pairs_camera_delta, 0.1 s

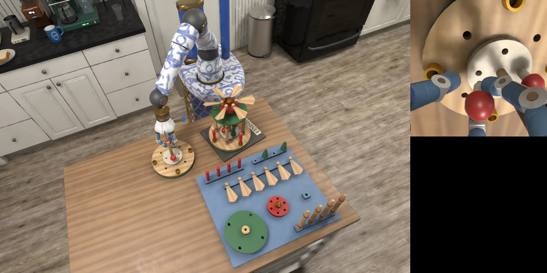R -169 34 1203, 7 75 66, -12 66 -74, 21, tips 0 -29 146, 12 5 147, -13 5 147. Base. Camera 1033, -8 -61 -79

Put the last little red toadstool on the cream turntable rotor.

position x=+0 y=+6 z=+8 rotation rx=+0.0 ry=+0.0 rz=+0.1 grip=-15 thumb thumb_x=+0 thumb_y=+1 thumb_z=+0 index index_x=-6 index_y=-1 index_z=-3 middle middle_x=+7 middle_y=-1 middle_z=-3 | base forward=+0 left=+0 turn_left=+0.0
